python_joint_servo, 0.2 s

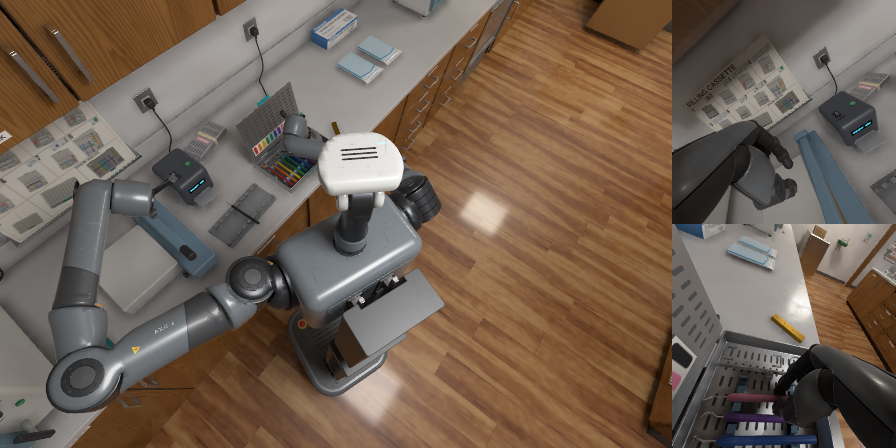R joints 41 31 -48 83 28 -103 140, 628 -204 43, 18 21 -96, -4 -97 -22, 0, tips 16 36 124, 24 55 125, 6 45 63, -14 43 56. L joints 96 121 -88 125 -100 66 -127, 458 368 313, 0 0 -100, -90 -43 0, 5, tips 16 -31 123, 25 -61 125, 6 -44 75, -13 -40 67. Torso joints 756. Base. Camera -150 187 1121, 36 -26 -90, -52 -85 4
right.servo_j([0.713, 0.548, -0.834, 1.450, 0.485, -1.789, 2.443])
right.gripper.move(0.000)
right.move_thumb(0.016, 0.036, 0.124)
right.move_index(0.024, 0.055, 0.125)
right.move_middle(0.006, 0.045, 0.063)
right.move_ring(-0.014, 0.043, 0.056)
left.servo_j([1.677, 2.112, -1.540, 2.178, -1.737, 1.161, -2.209])
left.gripper.move(0.005)
left.move_thumb(0.016, -0.031, 0.123)
left.move_index(0.025, -0.061, 0.125)
left.move_middle(0.006, -0.044, 0.075)
left.move_ring(-0.013, -0.040, 0.067)
torso.move(0.756)
base.move(0.000, 0.000, 0.000)

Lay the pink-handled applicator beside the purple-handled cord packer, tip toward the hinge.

right.servo_j([0.712, 0.527, -0.839, 1.420, 0.473, -1.789, 2.477])
right.gripper.move(0.001)
right.move_thumb(0.019, 0.045, 0.121)
right.move_index(0.023, 0.046, 0.121)
right.move_middle(0.006, 0.045, 0.064)
left.move_thumb(0.017, -0.031, 0.123)
left.move_middle(0.006, -0.044, 0.074)
